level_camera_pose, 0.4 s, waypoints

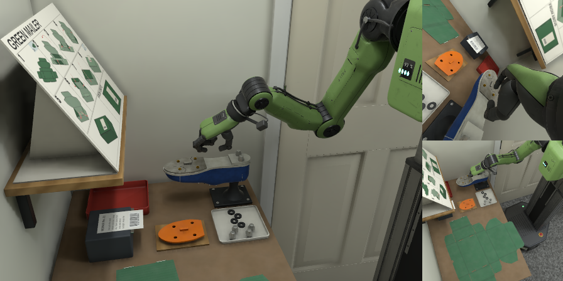R 4 528 941, -7 94 33, -98 0 -19, 19, tips 17 23 107, 17 70 108, 7 44 74, -10 40 66. Base. Camera 1494, 0 46 89, 100 0 0
R501632485493594533402500481019t500500500i500500500m500500500r500500500 B500500500

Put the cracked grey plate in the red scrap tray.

R500633485493594534402500480018r500500499 B580498467
